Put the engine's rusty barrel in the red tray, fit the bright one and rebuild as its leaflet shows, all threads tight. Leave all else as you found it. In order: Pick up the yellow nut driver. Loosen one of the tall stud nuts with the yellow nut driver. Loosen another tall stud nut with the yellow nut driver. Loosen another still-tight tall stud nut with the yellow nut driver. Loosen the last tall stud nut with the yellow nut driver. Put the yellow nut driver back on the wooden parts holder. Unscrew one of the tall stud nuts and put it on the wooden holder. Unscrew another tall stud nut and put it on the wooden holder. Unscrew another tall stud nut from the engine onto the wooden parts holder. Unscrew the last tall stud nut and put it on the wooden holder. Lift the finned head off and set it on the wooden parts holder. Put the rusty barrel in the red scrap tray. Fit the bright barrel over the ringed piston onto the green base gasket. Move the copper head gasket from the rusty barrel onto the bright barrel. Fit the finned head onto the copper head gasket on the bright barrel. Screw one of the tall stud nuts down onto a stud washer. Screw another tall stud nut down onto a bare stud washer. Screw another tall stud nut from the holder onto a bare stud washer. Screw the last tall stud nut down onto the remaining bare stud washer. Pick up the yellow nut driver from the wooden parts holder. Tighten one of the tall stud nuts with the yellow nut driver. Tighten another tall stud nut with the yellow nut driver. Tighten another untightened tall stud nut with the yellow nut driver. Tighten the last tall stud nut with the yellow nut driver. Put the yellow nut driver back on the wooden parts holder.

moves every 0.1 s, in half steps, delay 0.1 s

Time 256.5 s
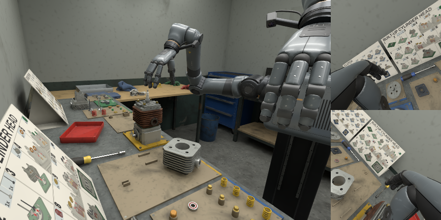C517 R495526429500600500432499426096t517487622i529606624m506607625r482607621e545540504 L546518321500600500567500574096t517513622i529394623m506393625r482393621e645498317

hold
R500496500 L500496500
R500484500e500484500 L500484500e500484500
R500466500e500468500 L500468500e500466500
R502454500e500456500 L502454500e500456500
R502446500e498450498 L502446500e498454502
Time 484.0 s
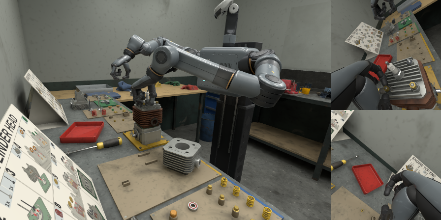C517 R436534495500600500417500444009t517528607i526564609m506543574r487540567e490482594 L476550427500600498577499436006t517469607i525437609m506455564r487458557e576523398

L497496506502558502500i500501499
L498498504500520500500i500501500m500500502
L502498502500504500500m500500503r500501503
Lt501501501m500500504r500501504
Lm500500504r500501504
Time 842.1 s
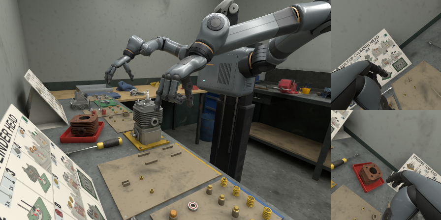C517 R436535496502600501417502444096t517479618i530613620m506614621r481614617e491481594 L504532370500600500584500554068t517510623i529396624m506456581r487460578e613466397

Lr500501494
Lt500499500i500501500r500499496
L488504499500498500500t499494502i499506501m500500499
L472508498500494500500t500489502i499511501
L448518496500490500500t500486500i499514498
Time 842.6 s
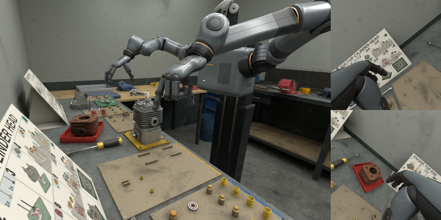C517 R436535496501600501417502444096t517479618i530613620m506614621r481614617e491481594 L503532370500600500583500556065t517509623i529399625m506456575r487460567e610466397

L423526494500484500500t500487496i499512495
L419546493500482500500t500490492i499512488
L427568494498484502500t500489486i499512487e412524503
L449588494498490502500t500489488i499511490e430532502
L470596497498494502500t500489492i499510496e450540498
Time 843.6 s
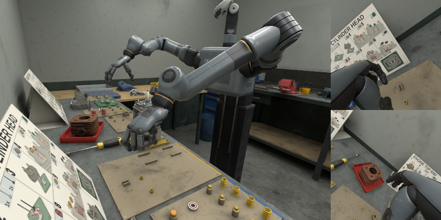C517 R436535496501600501417502444096t517479618i530613620m506614621r481614617e491481594 L481573368501600500574499568012t517473608i526434609m506456575r487460567e579485396

L502572500t500503500i500502500m500501500r500500499
L500554500t500498500m500500501
L500540500t501496499i500503500m500500501
L500524500t500501500i500499500r500500501
Lt499500500
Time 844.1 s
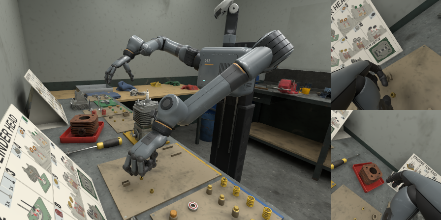C517 R436535496502600501417502444096t517479618i530613620m506614621r481614617e491481594 L481589368500600500574500568007t518471607i525439608m506456575r487460566e577495395

Lt499500501
hold
hold
L502500500500494500500
L502502500498488500500
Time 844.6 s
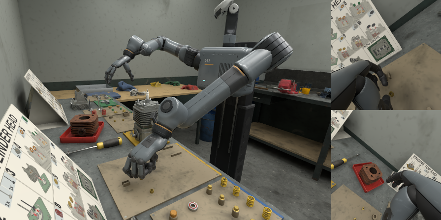C517 R436535496502600501417502444096t517479618i530613620m506614621r481614617e491481594 L481589368500600500572500569009t517471608i526436609m506456575r487460567e577495395

L500504502500484500500e490500505
L500506502500482500500
L500510500500486500500
L500518500
L500514500
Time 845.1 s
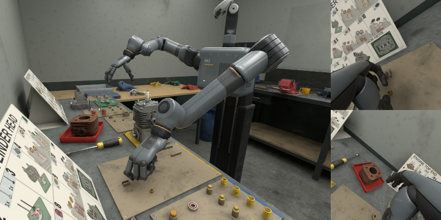C517 R436535496502600501417502444096t517479618i530613620m506614621r481614617e491481594 L481592368500600500563500577009t517471608i526436609m506456575r487460567e575497396

hold
L502502500
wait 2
L500500500
hold
L500504500
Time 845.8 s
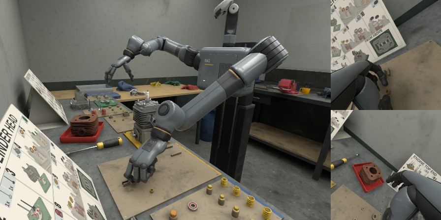C517 R436535496502600501417502444096t517479618i530613620m506614621r481614617e491481594 L481593368500600500564500577009t517471608i526436609m506456575r487460567e575497396

L500510500
L500512500
L500498500i500499501
hold
hold
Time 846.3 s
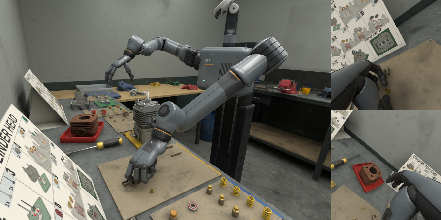C517 R436535496501600501417502444096t517479618i530613620m506614621r481614617e491481594 L481593368500600500564500577008t517471608i525436609m506456575r487460567e575498396

hold
hold
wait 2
L500504500
L500508500
L500512500
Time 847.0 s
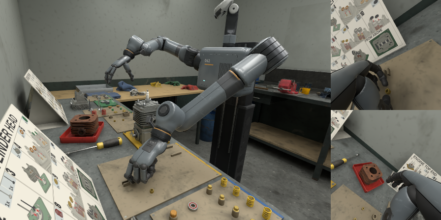C517 R436535496502600501417502444096t517479618i530613620m506614621r481614617e491481594 L481593368500600500563500577008t517471608i525437609m506456575r487460567e575498396

L500498500
hold
hold
hold
hold
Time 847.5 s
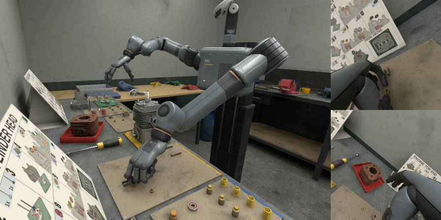C517 R436535496502600501417502444096t517479618i530613620m506614621r481614617e491481594 L481593368500600500564500577008t517471608i525437609m506456575r487460567e575498396

hold
Lt500496500i499504500
Lt500495500i499505500
Li499505500
Lt500497500i499505500
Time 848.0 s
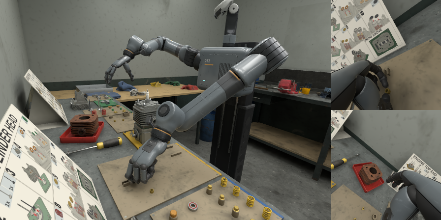C517 R436535496502600501417502444096t517479618i530613620m506614621r481614617e491481594 L481593368500600500564500577002t517467608i525441609m506456575r487460567e575498396

L500500500i499505500
Lt500497500i499505500
Lt501500499i500501499
Lt501498498i500502498m500500497r500500498
Lt501497497i500503497r500500497
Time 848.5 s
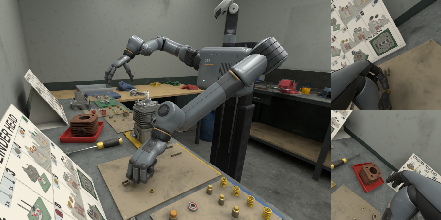C517 R436535496502600501417502444096t517479618i530613620m506614621r481614617e491481594 L481593368500600500564500577000t517466608i525445609m506456574r487460566e575498396

Lt501495498i500505498m500500497
Lm500500497r500500497
Lm500500497r500500497
Lm500500497r500500497
L500494500m500500497r500500497
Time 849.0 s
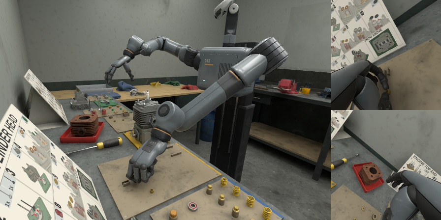C517 R436535496502600501417502444096t517479618i530613620m506614621r481614617e491481594 L481593368500600500564500577000t517466607i525445609m506456570r487460562e575498396

L500476500500498500500
L500454504500494500500m500500497r500499497
L505434516500484500500
L508416527500472500500m500500497r500499498e506444505
L511398537500460498500e503432514
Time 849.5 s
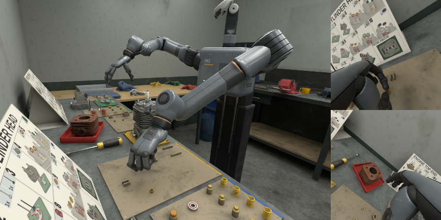C517 R436535496502600501417502444096t517479618i530613620m506614621r481614617e491481594 L482580371499600500554500584000t517466607i525445609m506456565r487459558e578489396

L514386545500452498500e500432518
L516382551500450498500m500499499r500499499e498434522
L519388559500446498500e490438529
L524402574502442498500e483444534
L528420592502442496500
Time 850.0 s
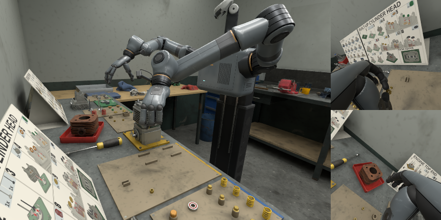C517 R436535496502600501417502444096t517479618i530613620m506614621r481614617e491481594 L487550386499600500508500600000t517466607i525446609m506455563r486458556e577472402

L533444608502442496500
L536466617500442496500
L536478621500442496500e459474544
L528486622502446498500e452478550
L506496618502452498500e440478569
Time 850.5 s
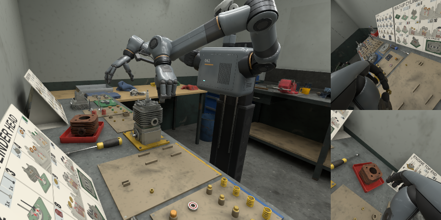C517 R436535496502600501417502444096t517479618i530613620m506614621r481614617e491481594 L496540417499600500457500590000t517466607i525446609m506455563r486457556e568464413

L483504606502458496500e431478590
L467510587502466498500e434486594
L465518561500478498500e449496581
L479524532500490500500e467500557
L493524511502496500500e485498533
